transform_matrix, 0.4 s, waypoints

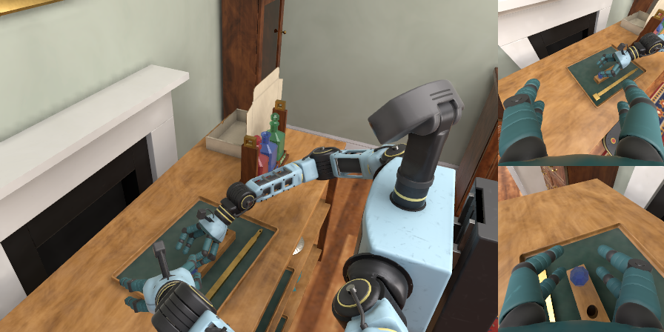R 577 63 108, 38 73 -56, 89 -46 0, 47, tips 19 -31 131, 19 31 131, -19 32 131, -19 -31 131. L 468 302 335, 61 -52 -59, -64 -77 2, 112, tips 19 66 131, 19 -66 131, -19 -66 131, -19 66 131. Base. Camera 133 666 937, 33 -75 -58, -91 -42 2
right matrix: 0.260 0.886 0.383 0.577 0.499 -0.463 0.733 0.063 0.827 0.001 -0.562 0.108; gripper: 0.047; thumb: 0.019 -0.031 0.131; index: 0.019 0.031 0.131; middle: -0.019 0.032 0.131; ring: -0.019 -0.031 0.131
left matrix: 0.463 -0.640 0.613 0.468 -0.369 -0.768 -0.524 0.302 0.806 0.016 -0.592 0.335; gripper: 0.112; thumb: 0.019 0.066 0.131; index: 0.019 -0.066 0.131; middle: -0.019 -0.066 0.131; ring: -0.019 0.066 0.131
base: 0.000 0.000 0.000

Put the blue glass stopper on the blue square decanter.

right matrix: 0.263 0.882 0.391 0.575 0.498 -0.471 0.728 0.063 0.826 0.003 -0.563 0.092; gripper: 0.036; thumb: 0.019 -0.028 0.131; index: 0.019 0.026 0.130; middle: -0.019 0.026 0.131; ring: -0.019 -0.026 0.130
left matrix: 0.462 -0.643 0.611 0.468 -0.370 -0.766 -0.525 0.302 0.806 0.016 -0.592 0.335
base: 0.000 0.000 -0.001
